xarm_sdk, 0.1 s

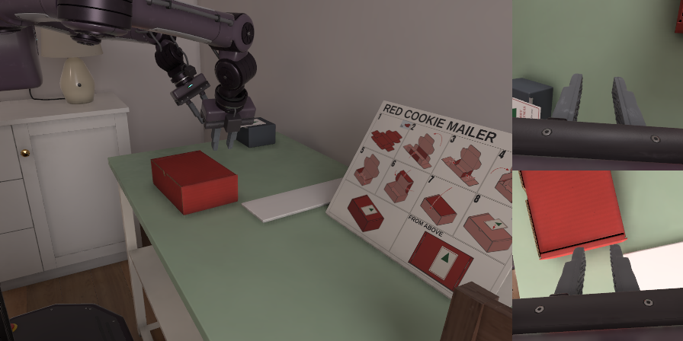R 473 -287 172, 6 47 -88, 99 -15 -1, 26. L 584 40 153, 42 -28 -86, -90 -1 -43, 32. Base. Camera 56 -1140 475, 48 80 -37, 86 -51 0
right.set_servo_cartesian([473.2, -286.7, 171.8, -179.1, -28.0, 81.0])
right.set_gripper_position(201)
left.set_servo_cartesian([583.6, 39.9, 152.6, -153.3, -14.9, -97.0])
left.set_gripper_position(245)
base.move(0.0, 0.0, 0.0)

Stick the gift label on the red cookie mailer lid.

right.set_servo_cartesian([467.9, -283.5, 174.1, -184.8, -26.0, 90.1])
left.set_servo_cartesian([619.6, 82.7, 158.6, -149.5, -12.7, -97.9])
